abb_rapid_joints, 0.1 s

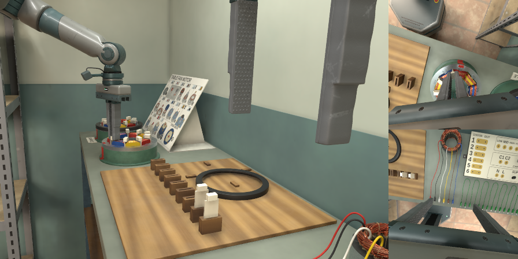R joints 80 51 -78 130 -92 97 -102, 466 -234 286, 0 0 -100, 0 -100 0, 128. L joints 47 83 -76 108 76 -64 -126, 419 553 86, 0 0 -100, -45 89 0, 11. Torso joints 832. Base. Camera 286 -477 331, 36 91 -21, 93 -37 3
T_ROB_R: MoveAbsJ [80.5,51.4,-78.3,129.7,-91.9,96.8,-102.4], vmax, fine, tool0;
T_ROB_R: g_MoveTo 128.0;
T_ROB_L: MoveAbsJ [47.4,83.4,-76.3,108.0,75.7,-64.4,-126.0], vmax, fine, tool0;
T_ROB_L: g_MoveTo 11.0;
Set_torso [832.3];
Set_base [0.0,0.0,0.0];

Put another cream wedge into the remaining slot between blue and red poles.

T_ROB_L: MoveAbsJ [47.2,83.3,-76.4,108.0,75.5,-64.2,-125.8], vmax, fine, tool0;
T_ROB_L: g_MoveTo 25.0;
Set_base [0.0,-0.1,0.0];
